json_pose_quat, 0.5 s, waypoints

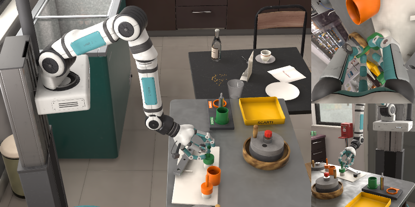R 611 -194 105, 80 -18 -57, 10 98 -17, 22, tips 0 -13 146, 32 -10 147, 20 27 147, -6 10 147, -32 -10 147. Base. Camera 282 -1619 1340, 8 82 -57, 99 -12 -4
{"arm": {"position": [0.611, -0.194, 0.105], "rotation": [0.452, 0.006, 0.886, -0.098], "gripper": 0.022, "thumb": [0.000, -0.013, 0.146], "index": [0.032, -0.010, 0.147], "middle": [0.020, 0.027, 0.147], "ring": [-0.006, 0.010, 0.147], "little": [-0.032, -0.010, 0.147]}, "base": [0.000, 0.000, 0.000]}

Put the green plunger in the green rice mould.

{"arm": {"position": [0.630, -0.151, 0.157], "rotation": [0.453, -0.005, 0.887, -0.092], "gripper": 0.008, "thumb": [0.000, -0.008, 0.144], "ring": [-0.003, 0.004, 0.143]}}
